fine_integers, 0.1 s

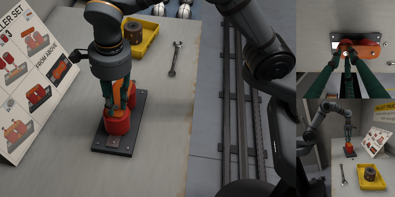R 587 57 124, 0 0 -100, 68 -73 0, 30. Base. Camera 408 599 757, 11 -67 -73, -99 -17 1
58746,5690,12433,-29220,-11421,-37,2960,0,0,0

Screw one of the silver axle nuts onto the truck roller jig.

58698,5377,14333,-29119,-11676,-36,3361,0,-21,-1
